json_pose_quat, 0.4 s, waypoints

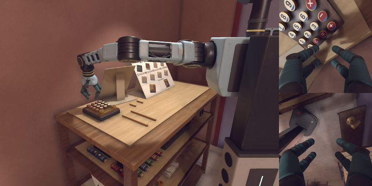R 382 -237 218, -12 -9 -99, 58 -81 0, 49, tips 19 -32 131, 19 32 131, -19 32 131, -19 -32 131. L 254 741 93, 25 2 -97, -6 100 0, 28, tips 18 22 131, 19 -22 131, -19 -22 131, -19 22 131. Base. Camera -647 466 418, 95 0 -33, 0 -100 0
{"right": {"position": [0.382, -0.237, 0.218], "rotation": [0.025, 0.950, 0.303, -0.072], "gripper": 0.049, "thumb": [0.019, -0.032, 0.131], "index": [0.019, 0.032, 0.131], "middle": [-0.019, 0.032, 0.131], "ring": [-0.019, -0.032, 0.131]}, "left": {"position": [0.254, 0.741, 0.093], "rotation": [0.125, -0.030, 0.992, 0.005], "gripper": 0.028, "thumb": [0.018, 0.022, 0.131], "index": [0.019, -0.022, 0.131], "middle": [-0.019, -0.022, 0.131], "ring": [-0.019, 0.022, 0.131]}, "base": [0.000, 0.000, 0.000]}

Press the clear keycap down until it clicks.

{"right": {"gripper": 0.048}, "left": {"position": [0.209, 0.708, 0.135], "rotation": [0.105, -0.028, 0.994, -0.018], "gripper": 0.080, "thumb": [0.018, 0.048, 0.131], "index": [0.019, -0.048, 0.131], "middle": [-0.019, -0.048, 0.131], "ring": [-0.019, 0.049, 0.131]}}
